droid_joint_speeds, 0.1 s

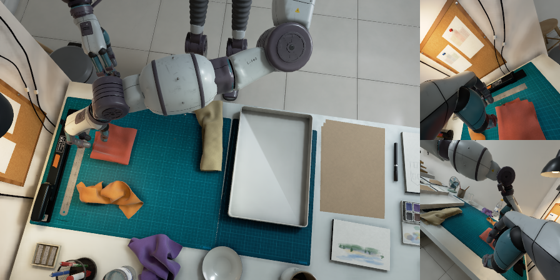R joints -13 27 17 133 51 -53 -9, 450 -302 133, 25 24 -94, 92 24 31, 30, tips 22 32 153, 30 83 155, 6 83 155. L joints 76 3 -79 75 -126 53 172, 692 -303 123, 17 5 -98, -26 97 0, 30, tips 21 -33 153, 30 -83 155, 5 -83 155. Torso joints 528. Base. Camera 924 79 1038, -29 -3 -96, -14 99 1

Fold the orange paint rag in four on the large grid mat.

[0.13, -0.05, -0.04, -0.01, -0.16, -0.07, 0.11, 0.74, 0.000, 0.000, 0.000, 0.000, 0.000, 0.000, 0.000, 0.000, 0.000, -0.46, 0.21, 0.66, 0.30, -0.43, 0.16, 0.01, 0.75, 0.000, 0.000, 0.000, 0.000, 0.000, 0.000, 0.000, 0.000, 0.000, -0.007, 0.000, 0.000, 0.00]
